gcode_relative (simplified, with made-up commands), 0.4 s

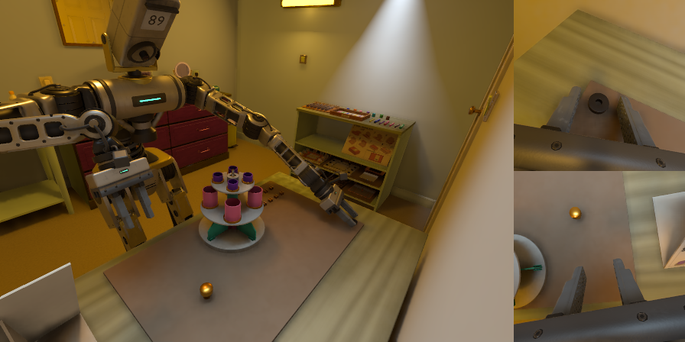R 428 -250 192, 42 1 -91, 3 -100 0, 37. L 749 318 24, 81 16 -56, 19 -98 0, 49. Base. Camera 883 -454 547, -52 72 -46, 79 61 6

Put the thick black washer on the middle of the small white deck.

T2 G91 G1 X0.0 Y0.7 Z0.4 A0.0 B0.0 C0.3 S21.6
